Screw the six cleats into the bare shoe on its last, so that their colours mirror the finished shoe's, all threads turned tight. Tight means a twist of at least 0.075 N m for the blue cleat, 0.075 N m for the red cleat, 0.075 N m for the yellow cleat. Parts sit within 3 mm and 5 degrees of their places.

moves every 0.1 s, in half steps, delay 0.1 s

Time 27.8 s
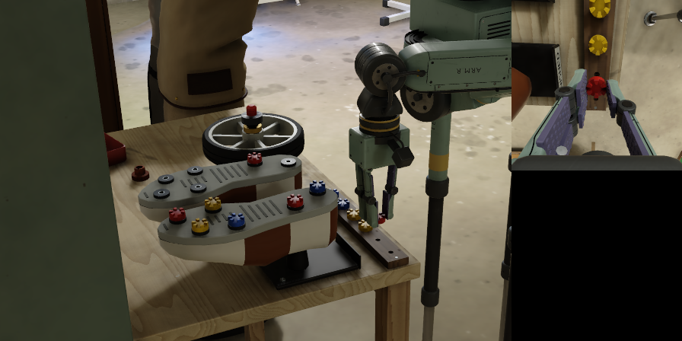C526 R540665561500600500592500539023e629614578

R480382500500486500500e458488479
R452392499500478500500e427488464
R422410498500470498500e398492453
R394448497500468498500e379496451
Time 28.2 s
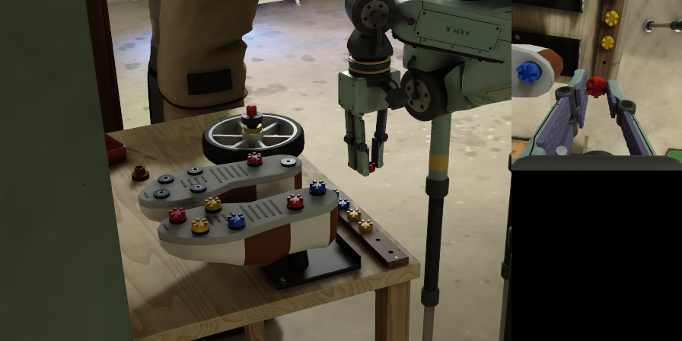C526 R532640561499600500586500552023e615611571

R376480497500466500500e375492462
R370498496500466500500e378482479
R372502496498466502500e384476494
R370504496498466502500e381478501
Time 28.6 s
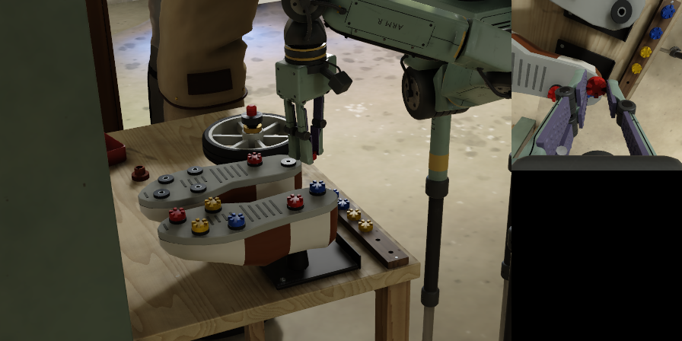C526 R509637560501600501573499568023e596609566

R367504498498466502500e379484507
R368502496498468502500
R368502496498466502500
R376504497498466502500
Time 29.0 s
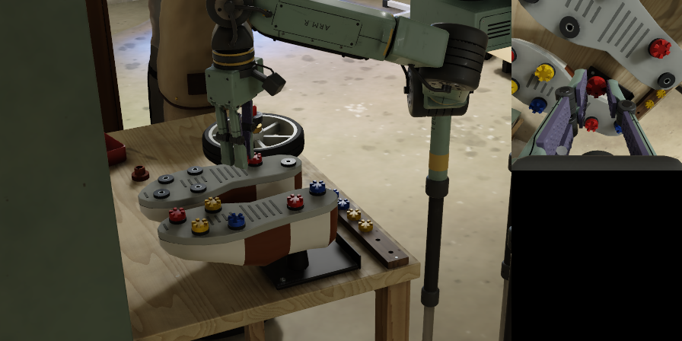C526 R482637559501600501555499584023e570606568

R382504497498466502500
R396502497498468502500
R414502497498468502500
R434502497498472502500
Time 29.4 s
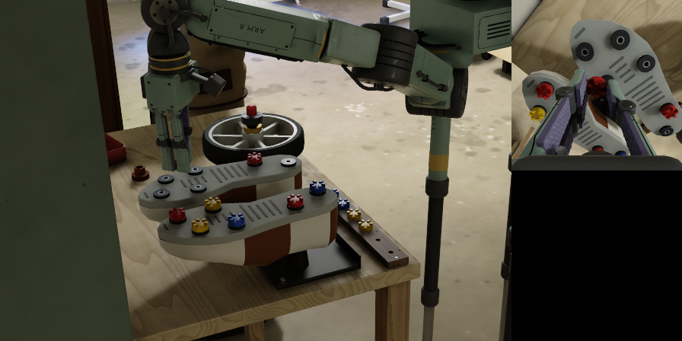C526 R459637558501600501534499594023e544606575

R452502497498480502500
R474502499
R490502499498496500500
hold
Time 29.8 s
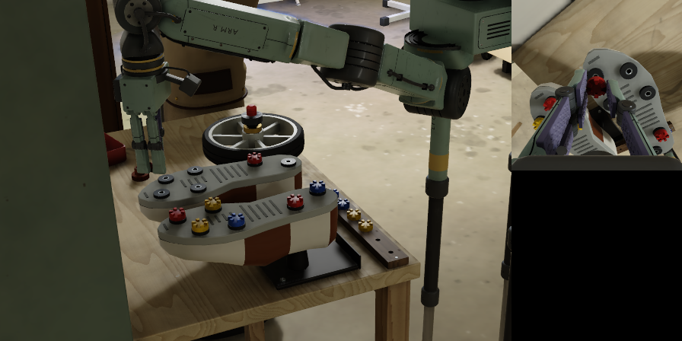C526 R451638558500600500522500597023e532608582

R500500500
R500502500500498500500
R502510498500492502500
R504522498500484500500
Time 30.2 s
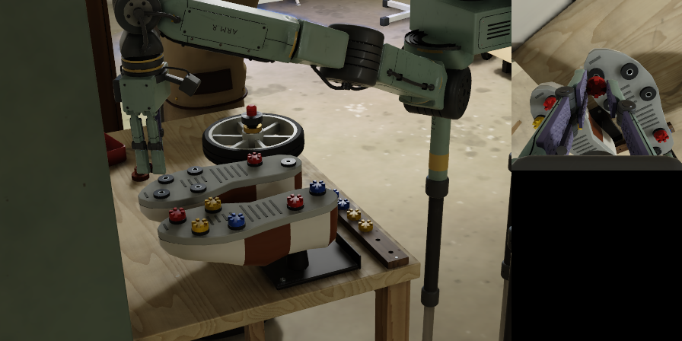C526 R451638558500600500521500598023e532608582

R506530499500480500500
R506530499502482500500
R504524498502486500500
R504520500500492500500
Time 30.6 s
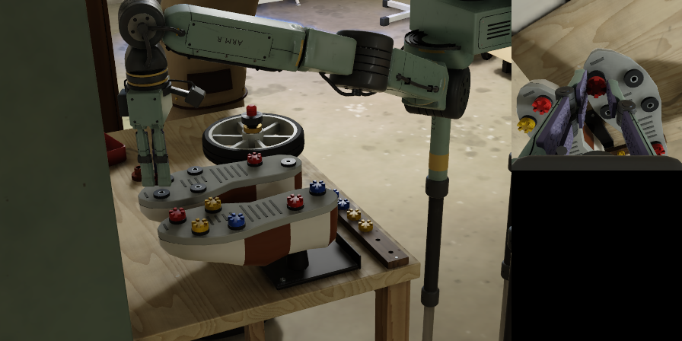C526 R452644557500600500508500600023e535609579

R502516500
R500512500
R500508500
R500506500
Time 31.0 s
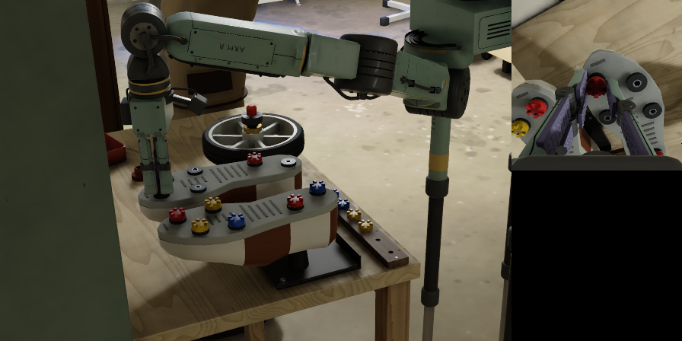C526 R452647557500600500506500600023e537610577

hold
R500502500
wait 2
R500502500500530500500
R500502500500564500500
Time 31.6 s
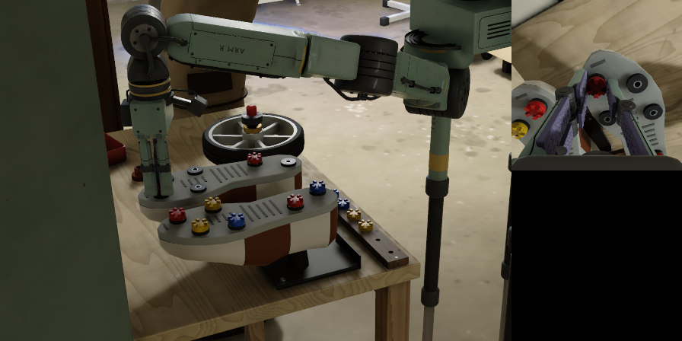C526 R452647557500600500506500600023e537611577

R500502500500592500500
R500502500500608500500
R500502500500612500500
R500500500500614500500
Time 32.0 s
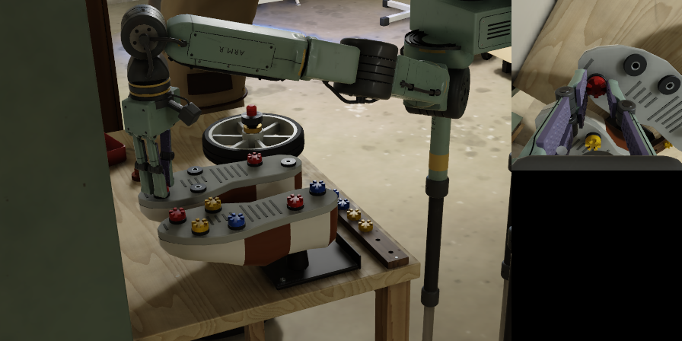C526 R452647557500600500560500580023e537612576

R500500500500616500500
R500500500500614500500
R500500500500614500500
R500500500500614500500
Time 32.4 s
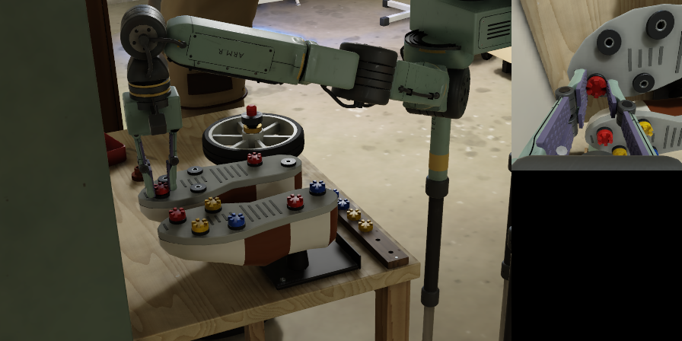C526 R452647557500600500599500511023e536614576

R500500500500612500500
R500500500500614500500
R500500500500614500500
R500500502500614500500
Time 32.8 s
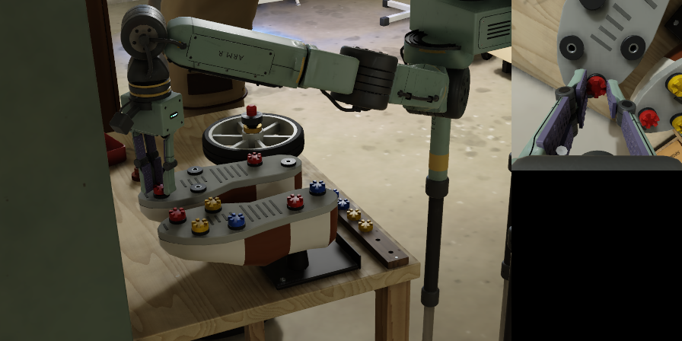C526 R452647557500600500576500435023e536615575

R500500502500614500500
R500500502500612500500
R500500502500614500500
R500500502500612500500
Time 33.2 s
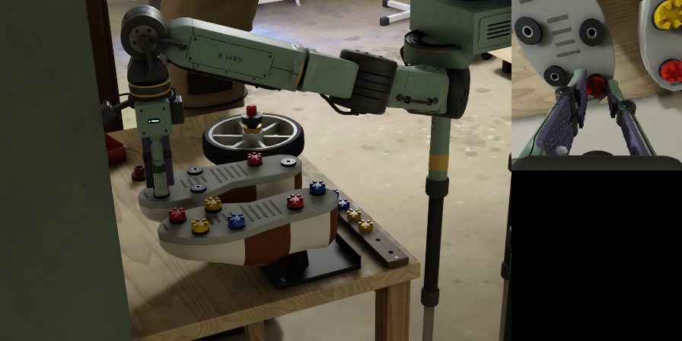C526 R452647557500600500505500400023e536617575

R500500502500612500500
R500500502498612500500
R500500502498614500500
R500500500500614500500
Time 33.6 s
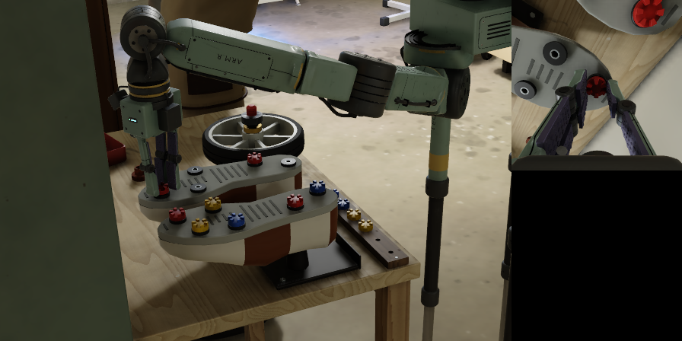C526 R452647557500600500431500427023e535618575

R500500500500614500500
R502500500500614500500
R502500500500614500500
R500500500500614500500
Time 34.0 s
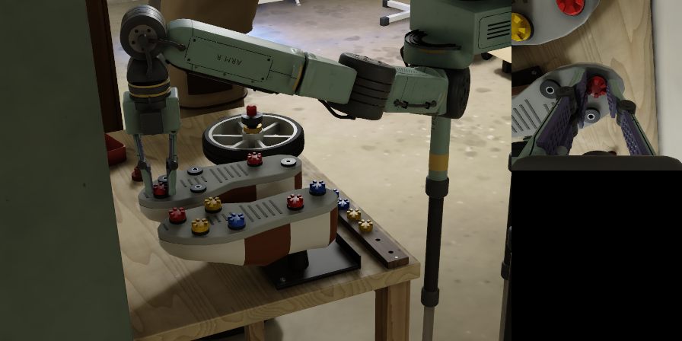C526 R452647557500600500400500501023e535618575

R500500500500612500500
R500500500500610500500
R500500500500598500500
R500500500500582500510
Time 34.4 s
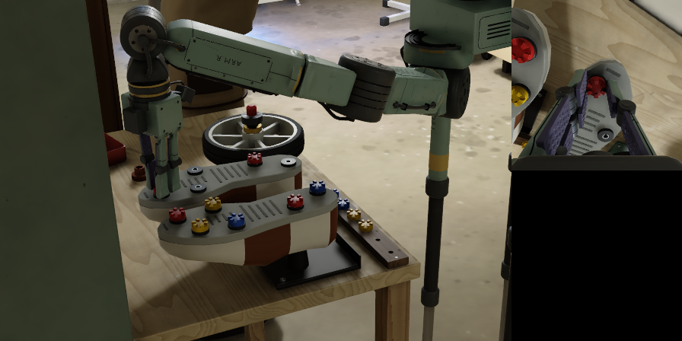C526 R452647557500600500432500573023e535619575

R500500500500544500508
R500500500500506500500
R500500500500468500500
R500500500500436500500
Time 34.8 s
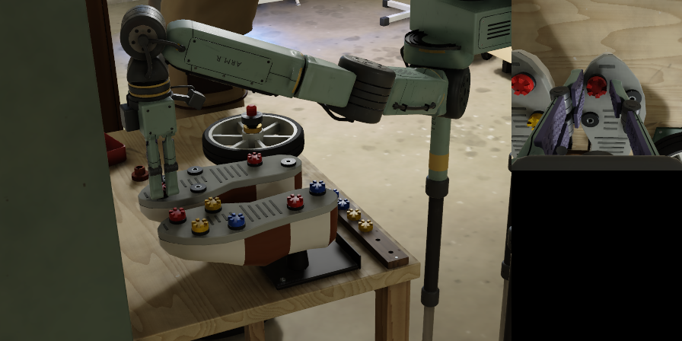C526 R452647557500600500461500592031e535619574

R500500500500410500500
R500500500500396500500
R500500500500390500500e500504500
R500500500500388502500
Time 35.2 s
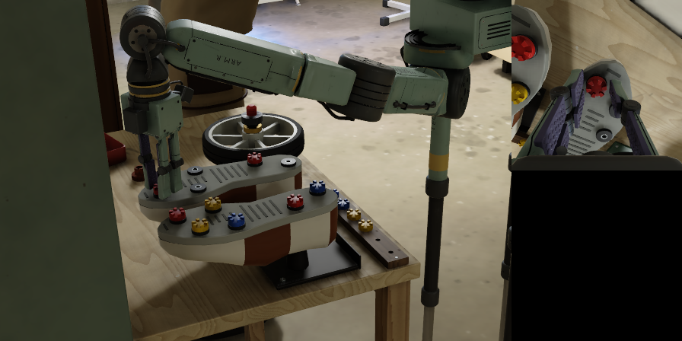C526 R452648557500600500417500556031e535619575

R500500500500390502500
R500500500500388500500
R500500500502390500500
R500500500502388500500
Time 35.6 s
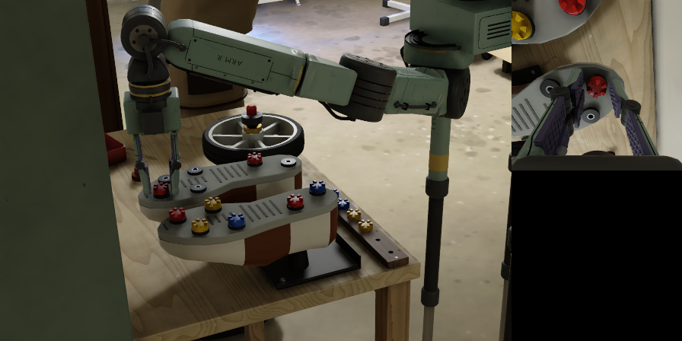C526 R452647557500600499402500479031e535619575

R502500498500388500500
R500500500500386500500
R500500500500388500500
R500500500500390500500
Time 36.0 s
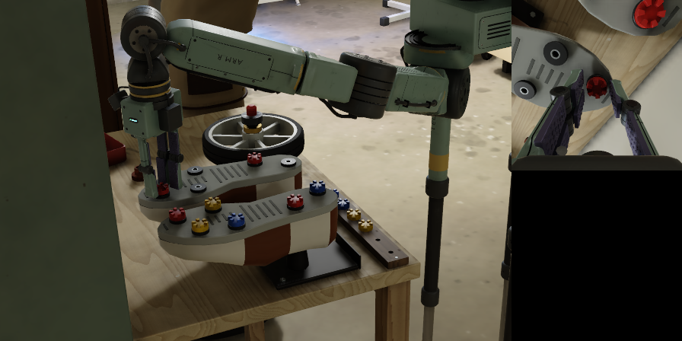C526 R452648557500600500448500414031e535618575

R500500500500388500500
R500500500500388500500
R500500500500388500500
R500500500500388500500
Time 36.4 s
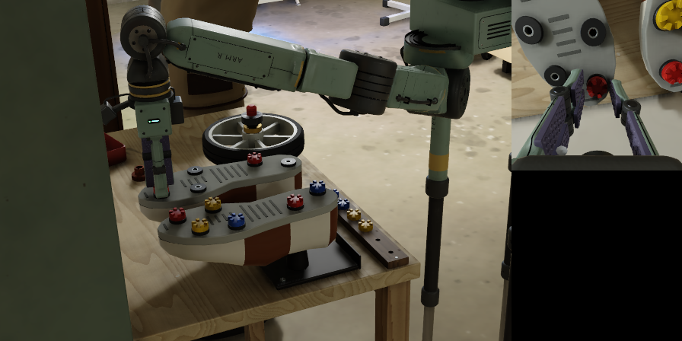C526 R452648557500600500526500403031e536617575

R500500500500388500500
R500498500500388500500
R500500500500388500500
R500500500500390500500
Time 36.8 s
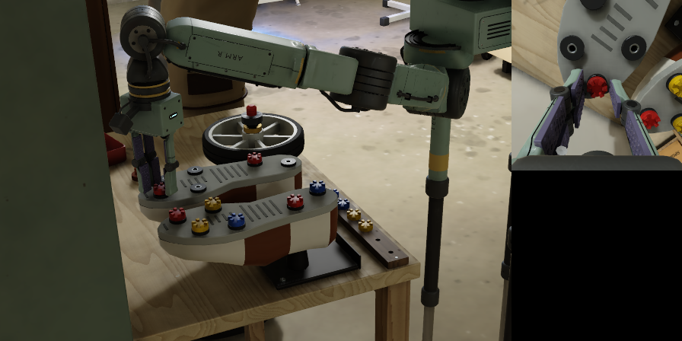C526 R452647557500600500592500461031e536615576

R500500500500390502500
R500500500500388502500
R500500500500390500500
R500500500502388500500
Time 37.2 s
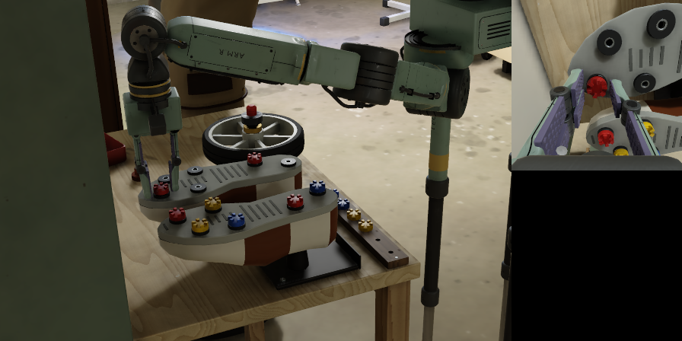C526 R452648557499600500595501530031e537613576

R500500500502390500500e500498500
R500500500500390500500
R500500502500402500500
R500500502500420500488
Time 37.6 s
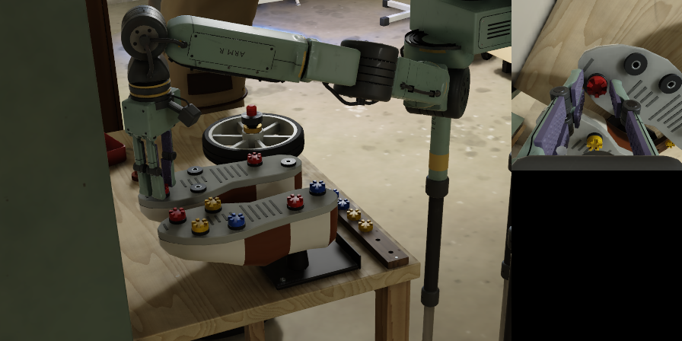C526 R452648557500600500544500590031e537612576

R500500500500448500500
R500500500500476500500
hold
hold
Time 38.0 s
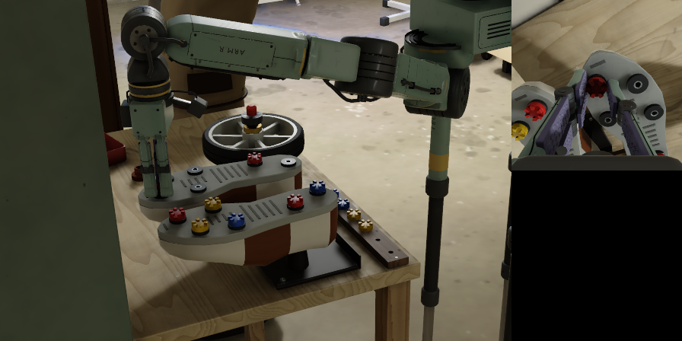C526 R452648557500600500506500600023e537611577

hold
R500500500500500500494
hold
hold
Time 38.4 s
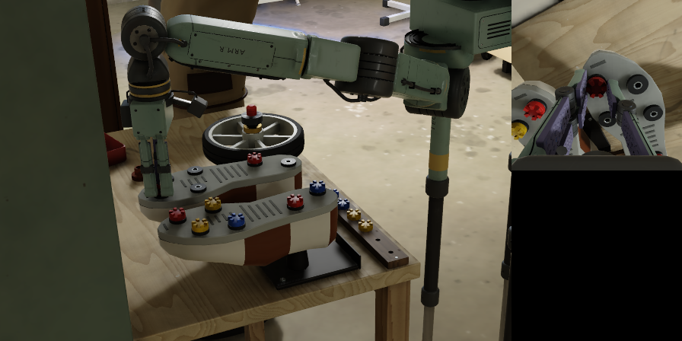C526 R452648557500600500505500600023e537611577

R500500500500532500500
R500500500500566500500
R500500500500592500500
R500500500500604500500
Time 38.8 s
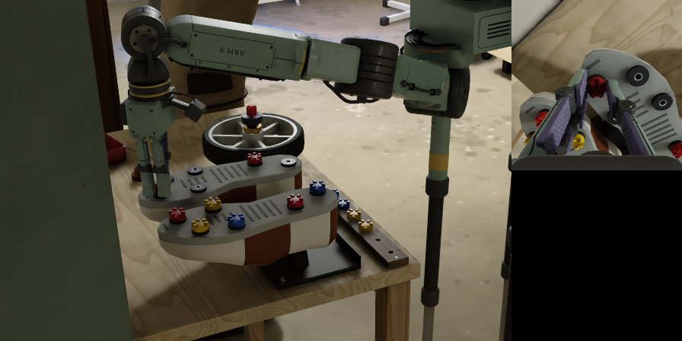C526 R452648557500600500535500594023e537612576

R500500500500612500500
R500500500500614500500
R500500500500614500500
R500500500500614500500
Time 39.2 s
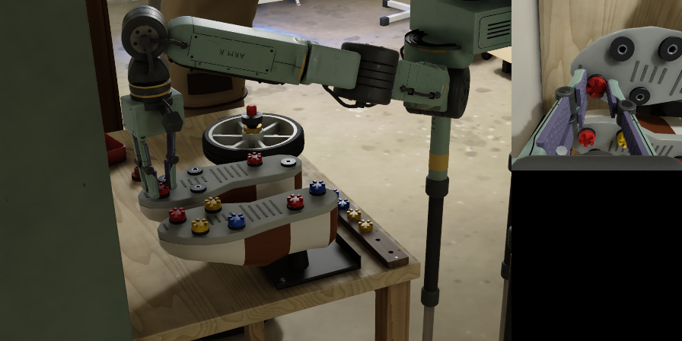C526 R452648557499600500591501540023e537613576

R500500500500614500500
R500500500500612500500
R500500500498614500500
R500500500498614500500
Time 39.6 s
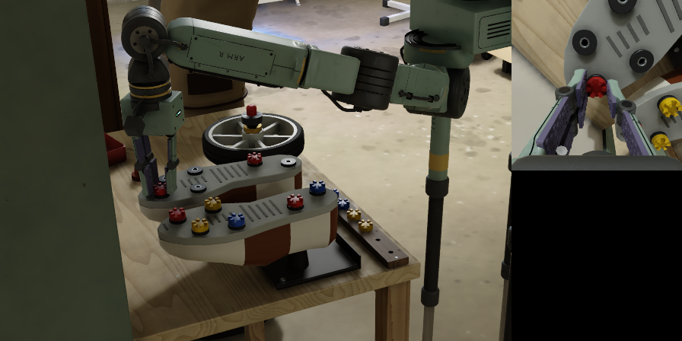C526 R452648557499600500588500452023e536615575

R500500500500614500500
R500500500500612500500
R500500500498610500500
R500500500500614500500
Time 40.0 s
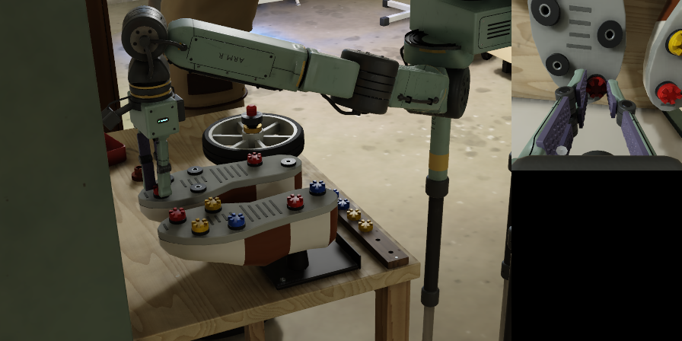C526 R452648557499600500534500406023e536616575

R500500502500612500500
R500500502498612500500
R500500502498612500500
R500500502500612500500
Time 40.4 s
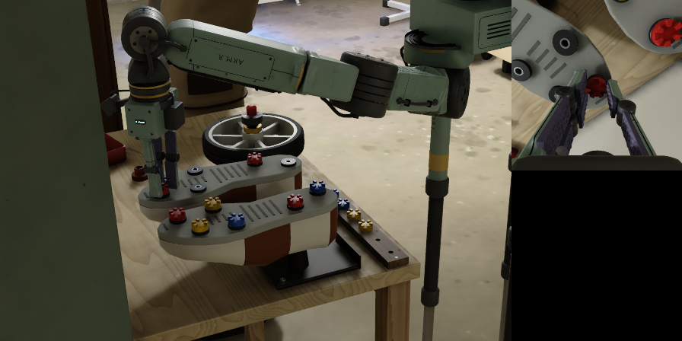C526 R452648557499600500456500410023e536617574

R500500502500614500500
R500500502500612500500
R500500502500614500500
R500500502500612500500
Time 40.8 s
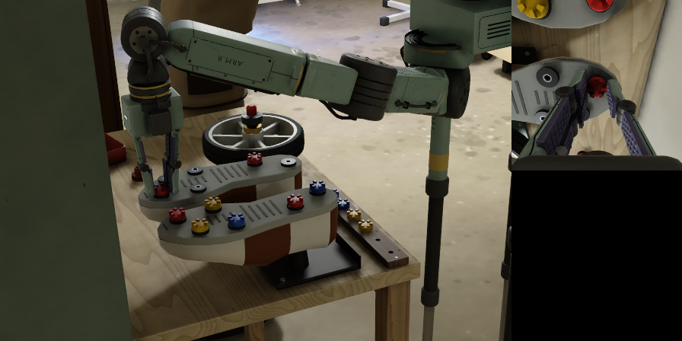C526 R452648557499600500404500471023e535618574

R500500500500612500500
R502500500498612500500
R502500500498614500500
R500500500500610500500
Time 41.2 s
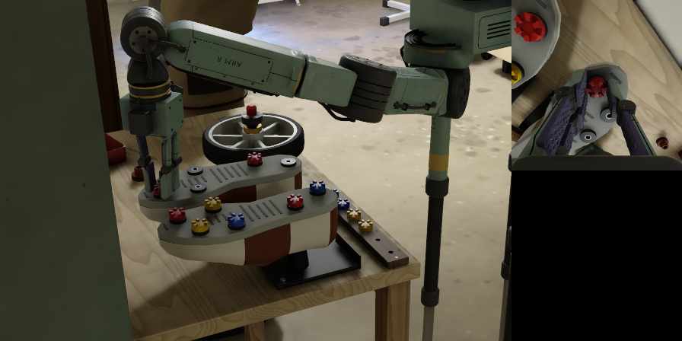C526 R452648557499600500414500550023e535619574

R500500500500598500500
R500500500500582500510
R500500500500546500508
R500500500500508500500
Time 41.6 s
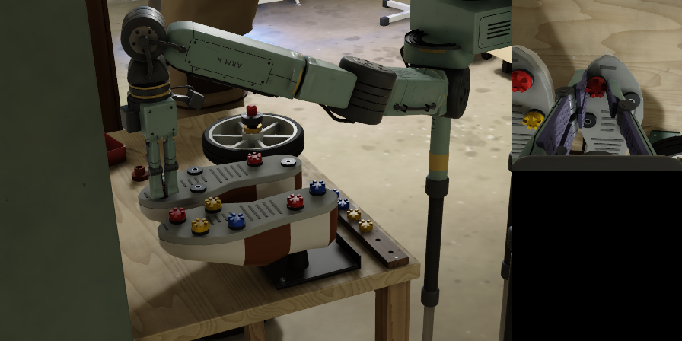C526 R452648557499600500461500592024e535620574

R502500500500466500500
R502500500500434500500
R500500500500410500500
R498500500500396500500
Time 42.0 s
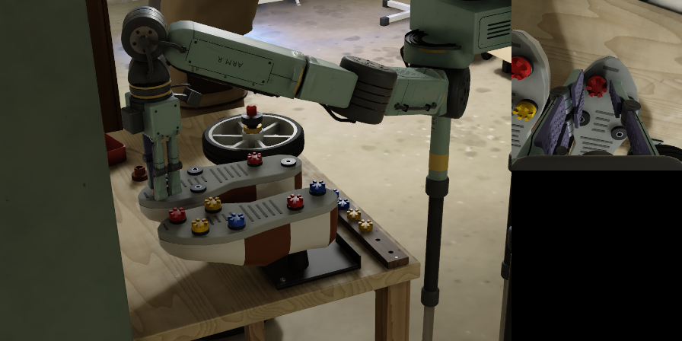C526 R452648557499600500436500577031e535620574

R500500500500388500500e496504500
R500500500500388500500
R500500500500402500500
R500498500500418500488
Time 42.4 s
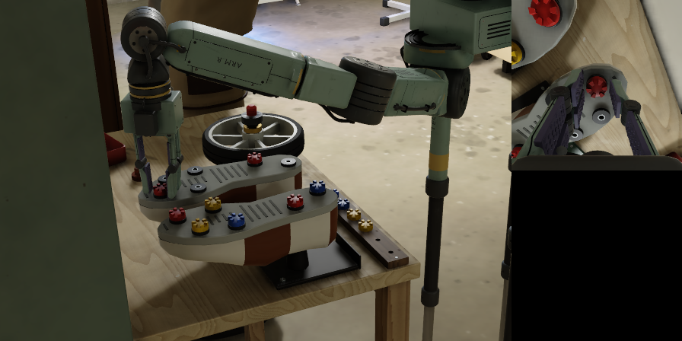C526 R452648557500600500400500509031e535620574

R500500500500448500500
R500500500500476500500
hold
hold
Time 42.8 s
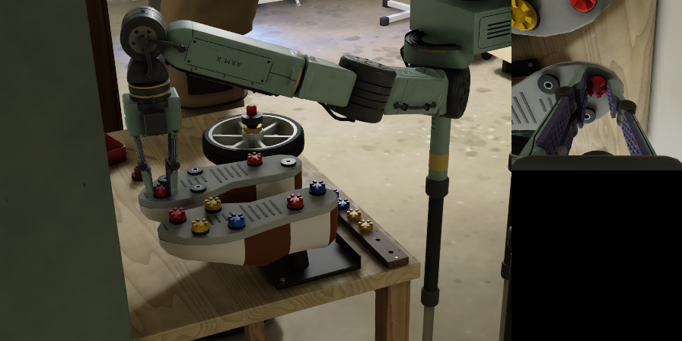C526 R452648557500600500403500477023e535619574

hold
R500500500502500500494
hold
R500500500500500500500
hold
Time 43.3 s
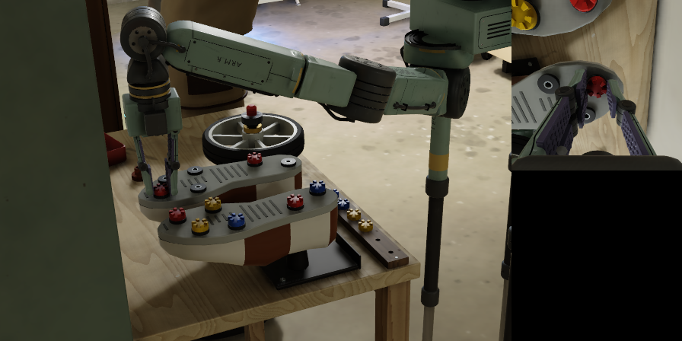C526 R452648557500600500403500477023e535619574

R500500500500506500500
R500500500500530500500
R500500500500560500500
R500500500500584500500
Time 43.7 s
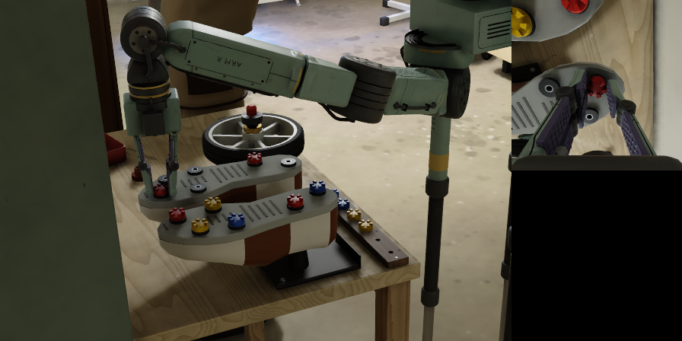C526 R452648557500600500400500492023e535619574

R500500500500596500500
R500500500500592500500
R500500500500580500500
R500500500500568500500
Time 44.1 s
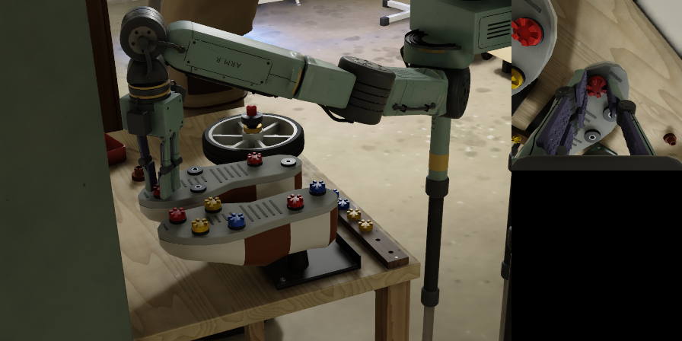C526 R452648557500600500416500554023e534620574

R500500500500558500500
R500500500500544500500
R500500500500534500500
R500500500500520500500
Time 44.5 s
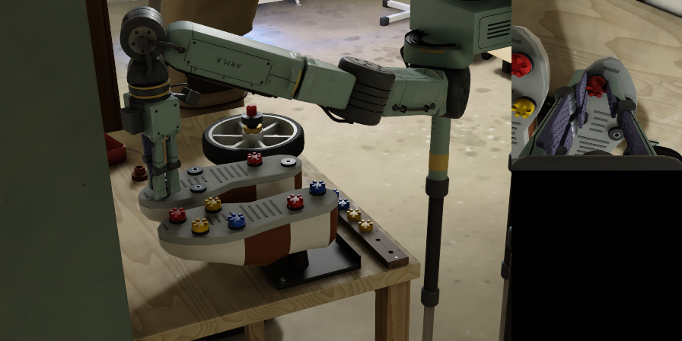C526 R452648557500600500441500581024e534620574

hold
hold
R500500500500500500510
R500500500500500500508
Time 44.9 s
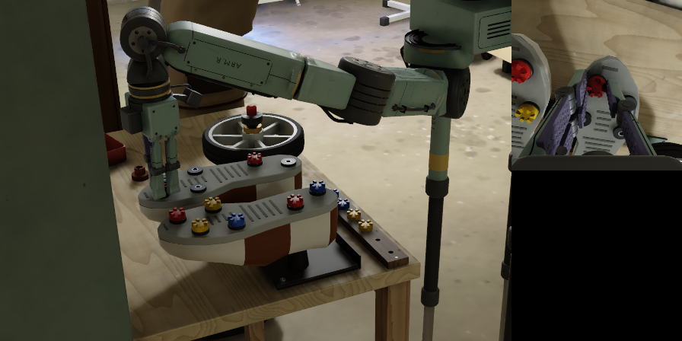C526 R452648557500600500446500584023e534620574

hold
hold
R500496500500498500505
R500482500500478500500
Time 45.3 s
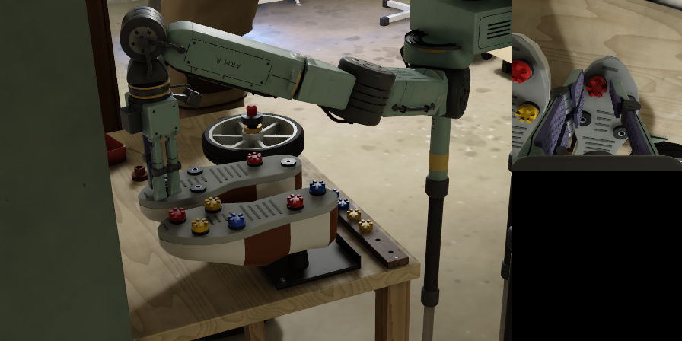C526 R452648557500600500446500584031e534620574

R506468501500452500500
R526458505500422500500
R551462508500400500500
R577474510500390500500e588470465
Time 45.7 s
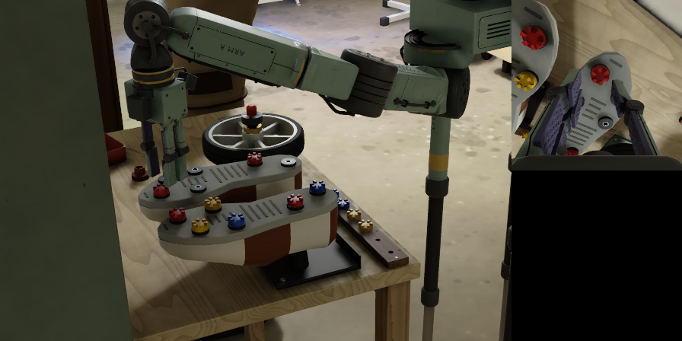C526 R456641558500600500416500555036e535617575

R595490514500388500500e609470461
R605498515500386500500e618476464
R605500517502386500500e615482474
R603502515504388500500e610476486
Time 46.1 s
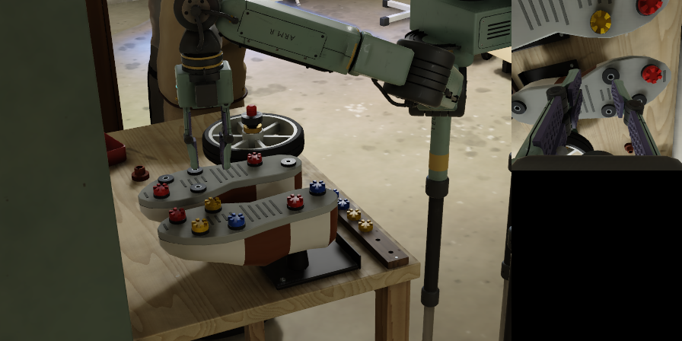C526 R475639561499600499403499478036e557612568

R607502516504386498500e610484490
R607500518502384498500e609484498
R605500517502384498500e608484508
R605500517502386498500e602502505
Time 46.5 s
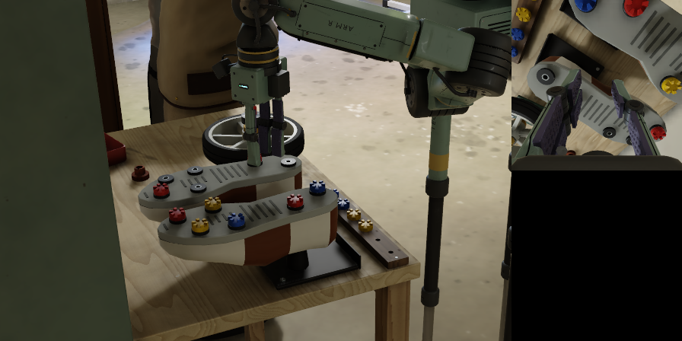C526 R497639565499600499451499413036e580608566

R605500517502388500500e594520502
R605502515502386500500e594526504
R605506515502384498500e595520514
R599522515502386498500e598514525
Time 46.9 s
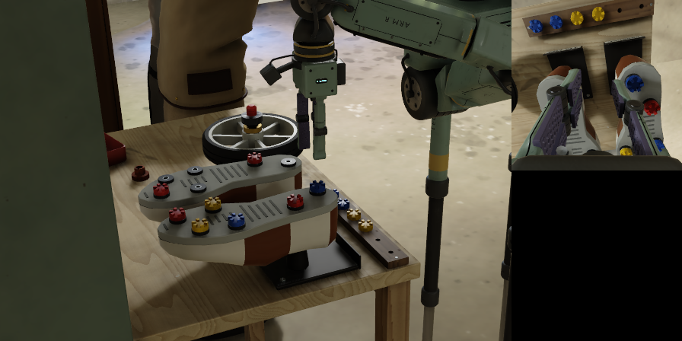C526 R518639568499600499529499404036e601610567

R589542514502386498500e599508535
R567568511502386500500e583510533
R544586507502386500500e562516525
R522590502502388500500e540506520
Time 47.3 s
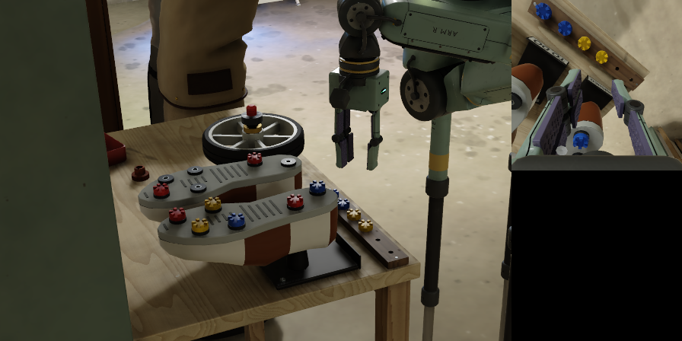C526 R535652571499600499594500465036e623613574

R510584501502388498500e523502513
R504568500500408500500e510516499
R500556500500434500500e507520495
R500544500500464500500
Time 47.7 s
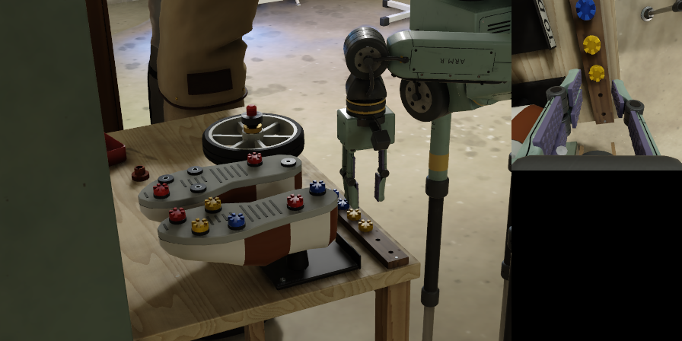C526 R536666571500600500597500526036e626614576

R500530500500488500500
R500516500
hold
hold
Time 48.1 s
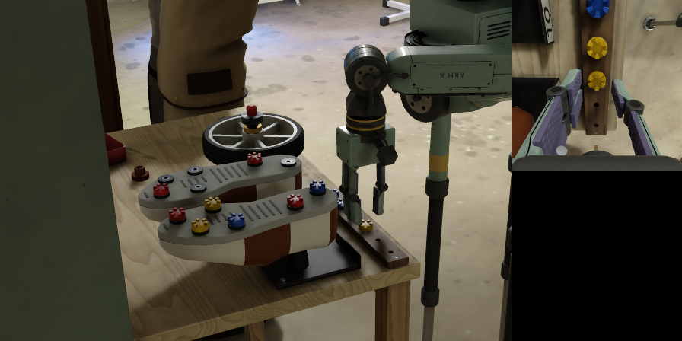C526 R536672571500600500593500536036e627616575

hold
R500510500
R500520498
R500522498
R500520498500500500496
